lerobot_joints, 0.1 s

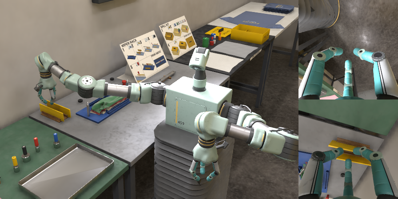R joints 100 46 60 43 48 142 141, 309 -764 950, 0 -1 -100, -26 -96 1, 28, tips 0 -22 146, 19 11 147, -19 11 147. L joints 112 48 -87 117 -112 126 117, 405 220 971, 0 0 -100, 0 100 0, 31, tips 0 23 147, 20 -12 147, -21 -12 146. Torso joints 218. Base. Camera 1319 591 1822, -73 -49 -48, -56 83 0
{"right_j1.pos": 99.6, "right_j2.pos": 46.1, "right_j3.pos": 59.6, "right_j4.pos": 43.1, "right_j5.pos": 47.9, "right_j6.pos": 142.0, "right_j7.pos": 141.3, "right_grip.pos": 20, "right_thumb_x.pos": 0.0, "right_thumb_y.pos": -21.8, "right_thumb_z.pos": 146.4, "right_index_x.pos": 19.0, "right_index_y.pos": 11.0, "right_index_z.pos": 146.9, "right_middle_x.pos": -18.8, "right_middle_y.pos": 11.3, "right_middle_z.pos": 146.9, "left_j1.pos": 112.2, "left_j2.pos": 48.0, "left_j3.pos": -86.6, "left_j4.pos": 116.5, "left_j5.pos": -112.0, "left_j6.pos": 125.7, "left_j7.pos": 117.0, "left_grip.pos": 22, "left_thumb_x.pos": 0.0, "left_thumb_y.pos": 23.2, "left_thumb_z.pos": 146.5, "left_index_x.pos": 20.4, "left_index_y.pos": -11.8, "left_index_z.pos": 146.6, "left_middle_x.pos": -20.8, "left_middle_y.pos": -11.8, "left_middle_z.pos": 146.4, "t1.pos": 217.9, "forward.pos": 0.0, "left.pos": 0.0, "turn_left.pos": 0.0}

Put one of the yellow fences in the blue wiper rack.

{"right_j1.pos": 98.6, "right_j2.pos": 54.6, "right_j3.pos": 53.3, "right_j4.pos": 30.5, "right_j5.pos": 62.7, "right_j6.pos": 137.2, "right_j7.pos": 162.4, "right_grip.pos": 20, "right_thumb_x.pos": 0.0, "right_thumb_y.pos": -21.8, "right_thumb_z.pos": 147.2, "right_index_x.pos": 19.2, "right_index_y.pos": 11.1, "right_index_z.pos": 147.0, "right_middle_x.pos": -19.0, "right_middle_y.pos": 11.5, "right_middle_z.pos": 147.0, "left_j1.pos": 112.2, "left_j2.pos": 48.1, "left_j3.pos": -86.7, "left_j4.pos": 116.4, "left_j5.pos": -112.1, "left_j6.pos": 125.7, "left_j7.pos": 116.8, "left_grip.pos": 22, "left_thumb_x.pos": 0.0, "left_thumb_y.pos": 23.2, "left_thumb_z.pos": 146.6, "left_index_x.pos": 20.4, "left_index_y.pos": -11.6, "left_index_z.pos": 146.6, "left_middle_x.pos": -20.7, "left_middle_y.pos": -12.5, "left_middle_z.pos": 146.8, "t1.pos": 217.8, "forward.pos": -0.1, "left.pos": 0.0, "turn_left.pos": 0.0}
